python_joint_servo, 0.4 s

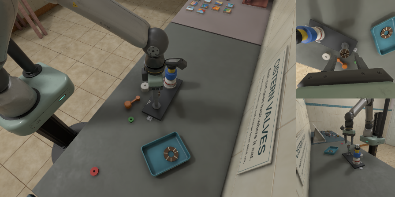R joints -43 38 -18 88 13 56 -9, 534 295 141, 0 0 -100, 50 -86 0, 57. Torso joints 526. Camera 712 -33 646, -30 46 -83, 87 49 -4
arm.servo_j([-0.747, 0.664, -0.307, 1.532, 0.226, 0.984, -0.153])
arm.gripper.move(0.057)
torso.move(0.526)

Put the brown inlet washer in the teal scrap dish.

arm.servo_j([-0.748, 0.697, -0.307, 1.517, 0.238, 0.968, -0.118])
